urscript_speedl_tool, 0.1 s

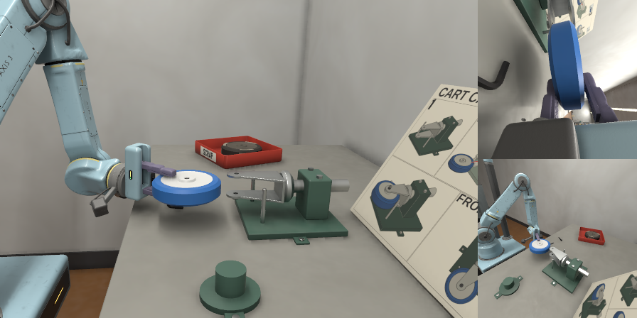R -123 254 659, 92 4 -39, 4 -100 -2, 32. Base. Camera 305, 1 27 96, 100 -4 0

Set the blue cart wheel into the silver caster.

speedl(in_tool([0.020, -0.002, 0.005, 0.01, 0.07, -0.02]), a=5)
rq_move(255)
set_base([0.000, 0.000, 0.00])
